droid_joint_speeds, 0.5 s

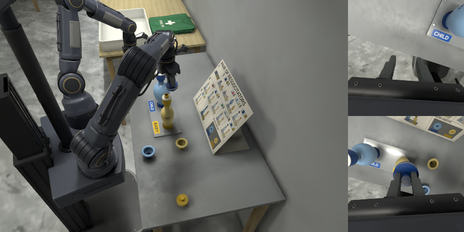R joints -23 39 20 83 -34 71 46, 472 29 1034, 12 1 -99, 13 -99 1, 20. L joints 0 18 -25 105 -14 51 -16, 402 379 942, 0 0 -100, 0 -100 0, 42. Torso joints 508. Base. Camera 94 -796 1749, 30 63 -72, 90 -44 -1

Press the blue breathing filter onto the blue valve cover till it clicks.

[-0.45, 0.49, -0.02, -0.83, -0.02, 0.35, 0.07, 0.92, 0.00, 0.00, 0.00, 0.00, 0.00, 0.00, 0.00, 0.62, 0.000, 0.000, 0.000, 0.000]
